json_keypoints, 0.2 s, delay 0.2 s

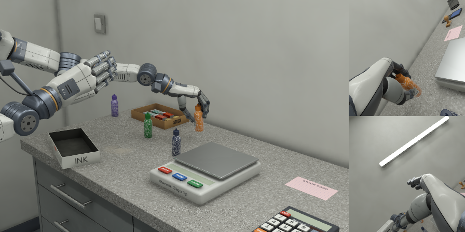R 399 -54 374, 9 99 7, 90 -11 42, 96, tips 15 -12 123, 21 106 124, 4 106 125, -13 107 122, -28 104 102. L 689 314 122, 37 2 -93, -93 -5 -37, 25, tips 15 -26 124, 21 -67 125, 4 -67 125, -12 -62 122, -27 -64 109. Camera 604 -1064 595, 0 95 -32, 100 0 1
{"right": {"points": [387.6, -173.1, 365.7, 346.4, -47.3, 349.9, 450.9, -60.4, 398.5], "thumb": [14.9, -12.0, 123.1], "index": [21.1, 105.6, 124.2], "middle": [3.9, 106.3, 125.3], "ring": [-12.6, 106.7, 121.6], "little": [-28.1, 104.3, 102.2]}, "left": {"points": [644.3, 311.3, 233.0, 667.7, 313.0, 113.1, 709.9, 315.4, 130.0], "thumb": [14.7, -26.3, 124.4], "index": [21.2, -66.7, 125.2], "middle": [3.7, -66.9, 125.3], "ring": [-12.4, -61.8, 121.7], "little": [-27.4, -63.6, 109.0]}}

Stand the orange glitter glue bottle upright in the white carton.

{"right": {"points": [387.1, -172.8, 402.1, 345.9, -47.0, 386.4, 450.4, -60.2, 434.9]}, "left": {"points": [644.3, 310.5, 269.5, 674.7, 312.5, 152.4, 703.1, 314.1, 163.8], "thumb": [15.7, -38.7, 121.4], "index": [20.5, -61.7, 124.3], "middle": [4.4, -62.2, 124.4], "ring": [-12.4, -61.8, 121.8], "little": [-27.0, -64.2, 109.0]}}
